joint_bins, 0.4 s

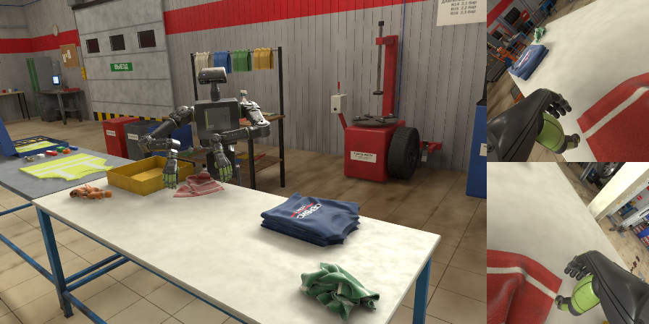R joints 51 49 -54 100 39 -76 53, 546 -270 65, -4 1 -100, 98 -17 -4, 45, tips 15 16 124, 21 76 125, 4 77 125, -13 78 122, -27 80 109. L joints 77 10 -93 89 44 -90 98, 514 -18 65, -5 -1 -100, -96 -28 5, 45, tips 14 -16 124, 21 -76 125, 4 -77 125, -13 -77 122, -28 -79 109. Torso joints 406. Base. Camera 2427 -49 729, -95 8 -29, 10 99 -6

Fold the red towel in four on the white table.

126 118 125 114 123 131 130 120 128 128 128 128 128 128 128 128 128 128 128 128 128 128 128 121 117 127 107 126 135 127 119 128 128 128 128 128 128 128 128 128 128 128 128 128 128 128 128 128 128 128
